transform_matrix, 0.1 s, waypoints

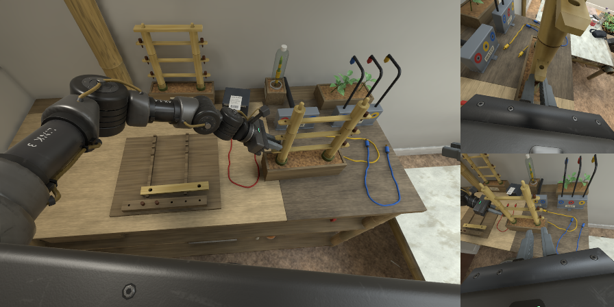R 422 -452 398, 69 38 -62, 48 -88 0, 17. L 558 -116 188, 14 -79 -59, -98 -18 1, 12. Base. Head 5 57. Camera 120 6 795, 54 4 -84, 8 -100 0
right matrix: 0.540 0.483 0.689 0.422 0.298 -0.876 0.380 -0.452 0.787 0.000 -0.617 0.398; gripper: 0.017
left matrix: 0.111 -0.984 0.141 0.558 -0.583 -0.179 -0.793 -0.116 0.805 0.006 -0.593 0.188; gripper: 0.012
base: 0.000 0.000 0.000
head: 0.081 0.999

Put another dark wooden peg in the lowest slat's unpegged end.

right matrix: 0.540 0.483 0.689 0.422 0.297 -0.876 0.380 -0.452 0.787 0.000 -0.617 0.397; gripper: 0.016
left matrix: 0.114 -0.982 0.147 0.557 -0.573 -0.186 -0.798 -0.115 0.812 0.007 -0.584 0.171; gripper: 0.000
head: 0.086 0.992
